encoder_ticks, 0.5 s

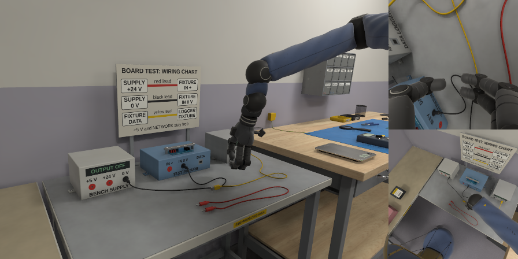R joints 104 53 -121 119 -62 -20 6, 717 -335 78, 31 -4 -95, -78 55 -28, 27, tips 0 -26 159, 15 24 160, -15 24 160. Torso joints 763. Base. Camera 146 471 437, 68 -69 -23, -71 -70 3
3228,2657,667,3404,1338,1820,2114,27,0,-26,159,15,24,160,-15,24,160,763,0,0,2048

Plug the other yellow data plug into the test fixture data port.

3206,2540,677,3307,1294,2047,1955,27,0,-26,159,15,24,160,-15,25,160,763,0,0,2048
